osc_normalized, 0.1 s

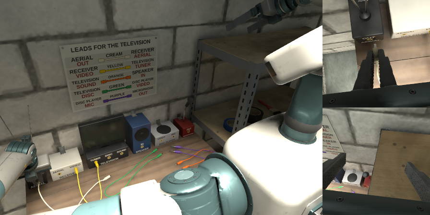R 551 -328 622, 79 14 -59, 7 -99 -14, 128. L 639 537 87, 42 -1 -91, -1 -100 0, 11. Base. Camera -127 425 817, 74 -43 -52, -48 -87 3

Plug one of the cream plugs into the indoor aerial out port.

[0.000, 0.000, 0.000, 0.000, 0.000, 0.000, -1.00, 0.021, 0.002, -0.039, 0.000, 0.000, 0.000, 1.00, 0.000, 0.000, 0.000]
